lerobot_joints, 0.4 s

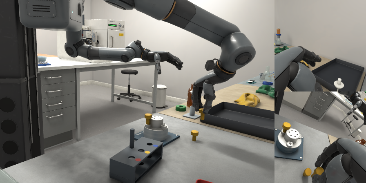R joints 60 48 -70 59 120 -76 -99, 588 -240 129, -1 0 -100, -34 94 0, 17, tips 17 30 123, 25 62 124, 6 65 124, -13 41 61. L joints -12 34 -24 117 -1 -21 75, 542 152 215, 43 -64 -64, -90 -29 -32, 96, tips 17 13 122, 29 -106 123, 6 -107 125, -18 -107 121. Torso joints 773. Base. Camera 342 -971 337, 4 98 -21, 100 -3 4
{"right_j1.pos": 59.6, "right_j2.pos": 47.7, "right_j3.pos": -69.5, "right_j4.pos": 58.5, "right_j5.pos": 120.3, "right_j6.pos": -75.9, "right_j7.pos": -98.6, "right_grip.pos": 18, "right_thumb_x.pos": 17.0, "right_thumb_y.pos": 29.7, "right_thumb_z.pos": 123.1, "right_index_x.pos": 24.8, "right_index_y.pos": 61.6, "right_index_z.pos": 124.1, "right_middle_x.pos": 5.6, "right_middle_y.pos": 64.9, "right_middle_z.pos": 124.5, "right_ring_x.pos": -13.3, "right_ring_y.pos": 41.4, "right_ring_z.pos": 61.5, "left_j1.pos": -11.5, "left_j2.pos": 33.7, "left_j3.pos": -24.4, "left_j4.pos": 117.1, "left_j5.pos": -1.4, "left_j6.pos": -21.3, "left_j7.pos": 75.2, "left_grip.pos": 100, "left_thumb_x.pos": 16.8, "left_thumb_y.pos": 12.6, "left_thumb_z.pos": 122.0, "left_index_x.pos": 29.1, "left_index_y.pos": -106.0, "left_index_z.pos": 123.5, "left_middle_x.pos": 5.6, "left_middle_y.pos": -106.9, "left_middle_z.pos": 124.6, "left_ring_x.pos": -18.0, "left_ring_y.pos": -107.0, "left_ring_z.pos": 121.0, "t1.pos": 772.7, "forward.pos": 0.0, "left.pos": 0.0, "turn_left.pos": 0.0}

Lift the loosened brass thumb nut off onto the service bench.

{"right_j1.pos": 54.7, "right_j2.pos": 48.2, "right_j3.pos": -69.1, "right_j4.pos": 56.4, "right_j5.pos": 120.3, "right_j6.pos": -54.7, "right_j7.pos": -78.6, "right_grip.pos": 1, "right_thumb_x.pos": 18.1, "right_thumb_y.pos": 40.4, "right_thumb_z.pos": 120.8, "right_index_x.pos": 24.9, "right_index_y.pos": 56.1, "right_index_z.pos": 122.2, "right_middle_x.pos": 5.6, "right_middle_y.pos": 58.0, "right_middle_z.pos": 121.6, "right_ring_x.pos": -13.3, "right_ring_y.pos": 42.1, "right_ring_z.pos": 57.6, "left_j1.pos": -11.4, "left_j2.pos": 33.8, "left_j3.pos": -24.4, "left_j4.pos": 117.0, "left_j5.pos": -1.2, "left_j6.pos": -21.2, "left_j7.pos": 75.3, "left_grip.pos": 100, "left_thumb_x.pos": 16.8, "left_thumb_y.pos": 12.6, "left_thumb_z.pos": 122.0, "left_index_x.pos": 29.1, "left_index_y.pos": -105.9, "left_index_z.pos": 123.5, "left_middle_x.pos": 5.6, "left_middle_y.pos": -106.9, "left_middle_z.pos": 124.6, "left_ring_x.pos": -18.0, "left_ring_y.pos": -107.0, "left_ring_z.pos": 121.0, "t1.pos": 772.6, "forward.pos": 0.0, "left.pos": 0.0, "turn_left.pos": 0.0}
